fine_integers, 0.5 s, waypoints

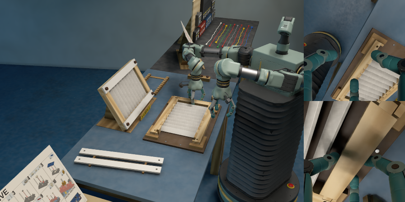R 367 -320 857, -1 2 -100, -88 -48 -1, 45, tips 0 -38 147, 21 14 146, -24 14 146. L 586 42 1031, 0 0 -100, 100 -4 0, 68, tips 0 42 147, 37 -21 146, -36 -21 146. Base. Camera 1714 896 1886, -55 -67 -50, -77 64 0
36714,-32046,85733,-26894,15895,307,4492,0,-3791,14662,2132,1350,14582,-2444,1414,14584,58588,4190,103095,22608,21766,9,6828,0,4204,14667,3683,-2128,14631,-3619,-2099,14614,0,0,0

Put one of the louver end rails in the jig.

36559,-32149,86492,-26897,15889,310,5179,0,-4235,14704,2523,1574,14603,-2842,1618,14593,58585,4186,103083,22609,21767,11,6828,0,4145,14663,3717,-2116,14641,-3604,-2096,14619,-4,-2,-3
